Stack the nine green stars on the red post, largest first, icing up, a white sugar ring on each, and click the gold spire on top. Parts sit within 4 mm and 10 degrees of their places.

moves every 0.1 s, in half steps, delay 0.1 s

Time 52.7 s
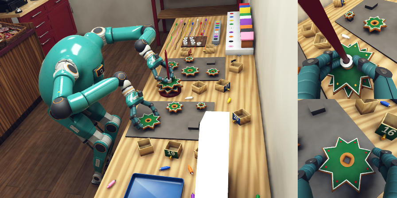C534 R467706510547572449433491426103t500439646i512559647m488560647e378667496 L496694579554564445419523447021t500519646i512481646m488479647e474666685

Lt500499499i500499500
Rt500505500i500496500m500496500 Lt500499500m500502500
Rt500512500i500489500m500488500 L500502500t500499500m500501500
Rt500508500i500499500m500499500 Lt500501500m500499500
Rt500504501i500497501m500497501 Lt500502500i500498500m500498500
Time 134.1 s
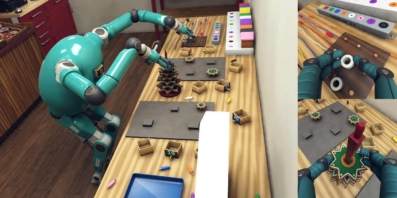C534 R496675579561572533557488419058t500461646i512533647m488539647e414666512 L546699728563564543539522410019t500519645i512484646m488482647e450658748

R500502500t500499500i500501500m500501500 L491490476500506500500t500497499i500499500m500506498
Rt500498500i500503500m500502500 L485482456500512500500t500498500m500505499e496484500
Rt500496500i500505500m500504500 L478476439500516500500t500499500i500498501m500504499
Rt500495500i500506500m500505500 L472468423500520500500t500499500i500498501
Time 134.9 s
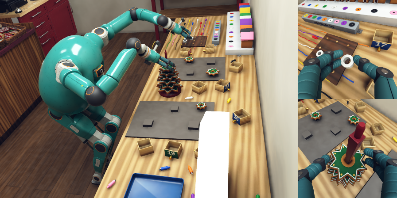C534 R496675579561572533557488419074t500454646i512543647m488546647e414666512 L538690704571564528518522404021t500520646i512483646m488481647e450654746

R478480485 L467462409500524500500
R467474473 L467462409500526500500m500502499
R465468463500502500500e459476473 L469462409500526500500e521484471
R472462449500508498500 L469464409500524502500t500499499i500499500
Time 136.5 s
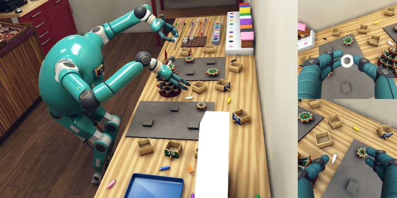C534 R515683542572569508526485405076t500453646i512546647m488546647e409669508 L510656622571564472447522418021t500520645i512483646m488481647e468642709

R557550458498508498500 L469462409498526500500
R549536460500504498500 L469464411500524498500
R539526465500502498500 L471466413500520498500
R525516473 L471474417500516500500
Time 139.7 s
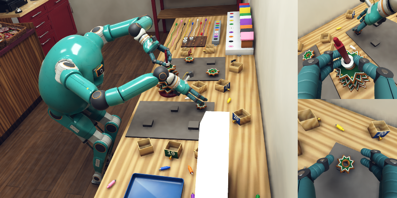C534 R531697529573568503519484403055t500463645i512536646m488536647e417675515 L496670580561564453427522435021t500520646i512482646m488481647e471648679

L500504500
Lt500498500
Lt500496499i500501500m500504499
Lt500495499i500502500
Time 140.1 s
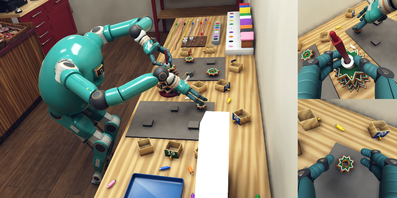C534 R531697529573568503519484403055t500463645i512536646m488536647e417675515 L496671580561564453427522435022t500521645i512482646m488482647e471649679

Lt500497499i500501500m500503499
Lt500499500m500501500
L500502500t500502500i500498500m500499500
Lt500503500i500496500m500498500
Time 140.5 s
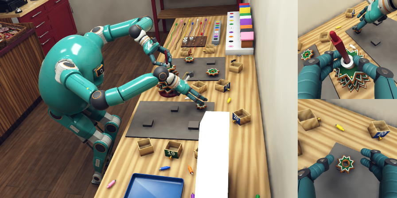C534 R531697529573568503519484403055t500463645i512536646m488536647e417675515 L496671580561564453427522435020t500520645i512483646m488481647e471649679

Lt500504500i500495500m500497500
L500498500t500505500i500495500m500496500
Lt500512500i500488500m500488499
L498494500t500519500i500481500m500481499
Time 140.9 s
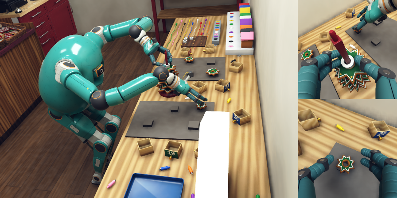C534 R531697529573568503519484403055t500463645i512536646m488536647e417675515 L496672580561564453427522435028t500524645i512479646m488478647e471649679

L496492502t500518500i500480500m500481500
L488486508m500487500
L481480517i500493500
L477474529
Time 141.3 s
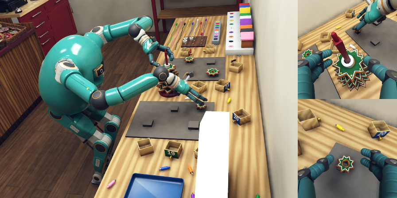C534 R531697529573568503519484403055t500463645i512536646m488536647e417675515 L495670580561564453427522436067t500543646i512459646m488459647e471648680

L479472541500498500500e497474534
L496470550500494502500e497476544
L520470557498492502500
L546470563498490504500
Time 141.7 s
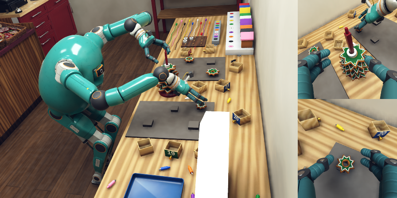C534 R531697529573568503519484403055t500463645i512536646m488536647e417675515 L491663589562564454428522434071t500545646i512457646m488457647e471644687

L564474564500490504500
L572490554500488504500
L575508538498488504500
L577532520498488504500
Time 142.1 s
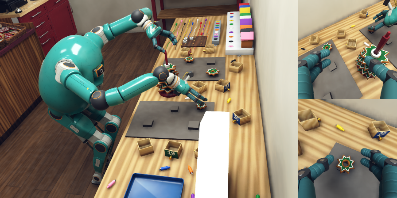C534 R531697529573568503519483403055t500463645i512536646m488536647e417675515 L504659602563565459433519428071t500545646i512457646m488457647e471643697

L578552508498486502500
L578564500498486502500
L580570496498488502500
L580570494498488502500
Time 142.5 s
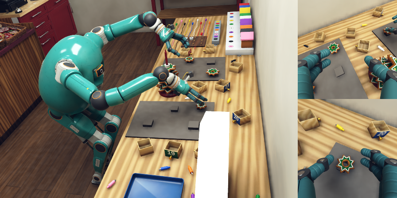C534 R531697529573568503519483403055t500463645i512536646m488536647e417675515 L521669605565567464440516422071t500545646i512457646m488457647e472650697

L578570494498488502500
L576568494498488502500
L576564498498488502500
L572556502498492502500
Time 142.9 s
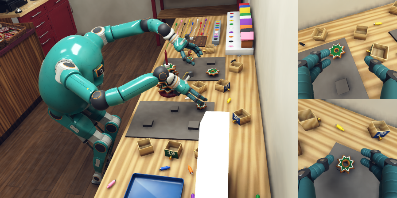C534 R531697529573568503519483403055t500463645i512536646m488536647e417675515 L539684604567568469447514416071t500545646i512457646m488457647e474658690

L568546506
L560534510500498500500
L550526512
L534518509
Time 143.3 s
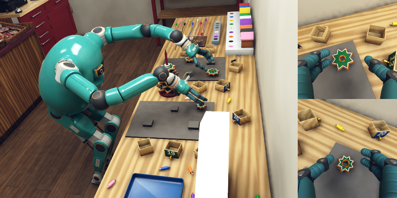C534 R531697529573568503519483403055t500463645i512536646m488536647e417675515 L554695605567569472450513414071t500545646i512457646m488457647e473663683

L522510505
hold
L502500502
hold
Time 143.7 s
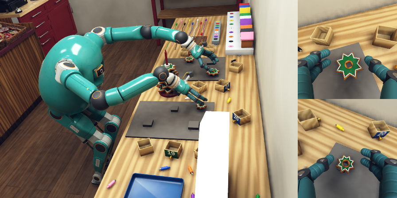C534 R531697529573568503519483403055t500463645i512536646m488536647e417675515 L560697606567569472451513414071t500545646i512457646m488457647e473664680

hold
L500504500
L500508500
L500516498500498500500
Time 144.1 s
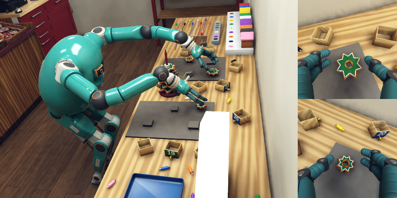C534 R531697529573568503519484403055t500463645i512536646m488536647e417675515 L560698607567568472451513414071t500545646i512457646m488457647e473665680

L500520498
L500522500
L498522500498500498500
L498522500
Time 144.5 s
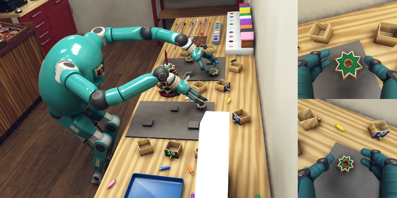C534 R531697529573568503519484403055t500463645i512536646m488536647e417675515 L560702606568568472451513414071t500545646i512457646m488457647e473667680

L500518500500500500500
L502512500
L500510500
hold
